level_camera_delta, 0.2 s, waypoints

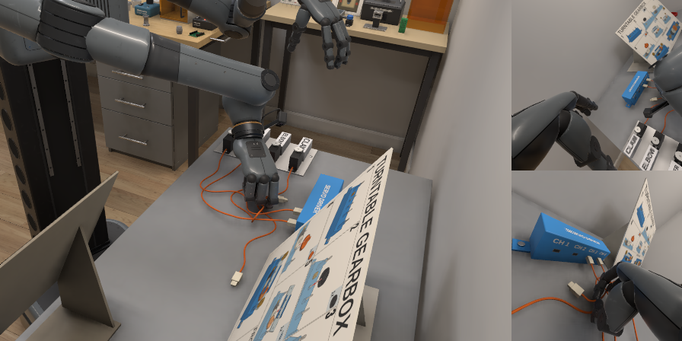R 53 561 724, -1 98 -18, 31 -17 -94, 0, tips 17 41 107, 24 49 108, 6 45 64, -14 43 56. L 149 320 961, 0 100 0, -71 0 71, 96, tips 17 13 122, 29 -106 123, 6 -107 125, -18 -107 121. Base. Camera 564, 4 55 84, 100 -8 0

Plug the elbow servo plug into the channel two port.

R506499495503520502500t502507497i499493495m500500500r500500500 L500500500 B500500500
